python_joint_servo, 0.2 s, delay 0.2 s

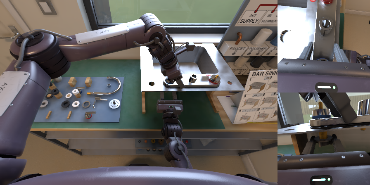R joints -28 0 -18 118 16 13 -9, 500 -143 185, 98 -3 18, -3 -100 0, 45. L joints 95 5 -90 76 -57 14 78, 502 -192 240, 1 -57 -82, -100 -1 0, 57. Torso joints 763. Base. Head 0 53. Camera 129 0 645, 60 0 -80, 0 -100 0
right.servo_j([-0.494, 0.004, -0.321, 2.052, 0.286, 0.220, -0.150])
right.gripper.move(0.045)
left.servo_j([1.654, 0.083, -1.577, 1.332, -0.996, 0.241, 1.357])
left.gripper.move(0.057)
torso.move(0.763)
base.move(0.000, 0.000, 0.000)
head.move(0.001, 0.925)

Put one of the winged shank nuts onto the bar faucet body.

right.servo_j([-0.482, 0.209, -0.213, 2.077, 0.075, 0.197, 0.074])
right.gripper.move(0.035)
left.servo_j([1.652, 0.084, -1.578, 1.340, -0.992, 0.231, 1.359])
left.gripper.move(0.047)
